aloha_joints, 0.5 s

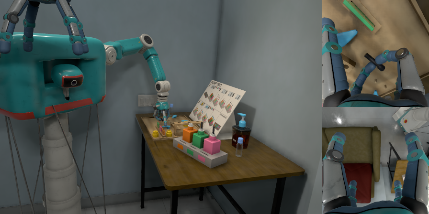R joints 110 63 -83 71 -68 106 123, 513 -319 1216, 0 0 -100, 0 100 0, 126, tips 0 -73 123, 72 0 123, 0 72 123, -72 0 123. L joints -5 105 -48 113 -97 34 -115, 202 568 784, 0 0 -100, -69 -73 0, 4, tips 0 9 110, 87 0 116, 0 -8 110, -82 0 120. Torso joints 459. Base. Camera 895 -562 1222, -51 82 -26, 84 53 3
[-0.094, 1.839, -0.834, 1.969, -1.684, 0.602, -2.002, 0.03, 0.000, 0.009, 0.110, 0.087, 0.000, 0.116, 0.000, -0.008, 0.110, -0.082, 0.000, 0.120, 1.928, 1.107, -1.441, 1.239, -1.185, 1.846, 2.145, 1.00, 0.000, -0.073, 0.123, 0.072, 0.000, 0.123, 0.000, 0.072, 0.123, -0.072, 0.000, 0.123, 0.459, 0.000, 0.000, 0.000]

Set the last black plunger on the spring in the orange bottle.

[-0.094, 1.866, -0.831, 1.983, -1.660, 0.597, -2.011, 0.00, 0.000, 0.008, 0.108, 0.087, 0.000, 0.117, 0.000, -0.005, 0.108, -0.082, 0.000, 0.118, 1.927, 1.107, -1.441, 1.239, -1.185, 1.846, 2.145, 1.00, 0.000, -0.073, 0.123, 0.072, 0.000, 0.123, 0.000, 0.072, 0.123, -0.072, 0.000, 0.123, 0.459, 0.000, 0.000, 0.000]
